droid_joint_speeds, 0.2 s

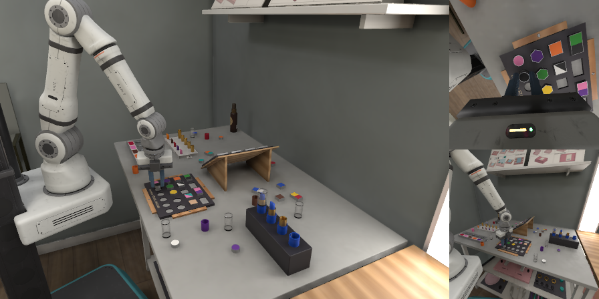R joints 52 12 140 15 32 -121, 278 -229 33, 8 12 -99, 84 -55 0, 22. Torso joints 438. Base. Camera -196 -1058 567, 63 66 -40, 72 -69 1

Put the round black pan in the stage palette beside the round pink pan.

[0.00, 0.05, 0.01, 0.03, -0.07, -0.03, 0.83, 0.000, 0.000, 0.000, 0.00]
